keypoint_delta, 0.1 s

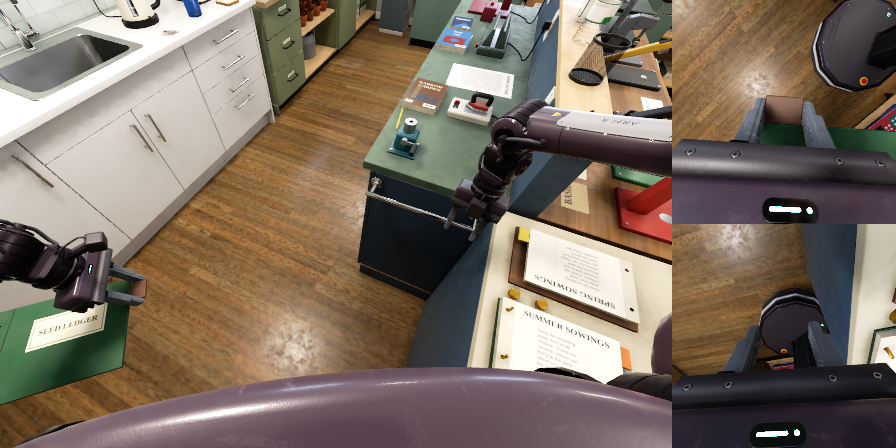R 314 577 383, -12 98 -17, 83 1 -57, 54. L -409 541 210, 33 94 11, 30 0 -95, 39. Base. Head -6 55. Camera 660, 0 82 57, 100 0 0

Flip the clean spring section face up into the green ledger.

R530500503506502480526501522 L501499500494501512502501486 B500500500
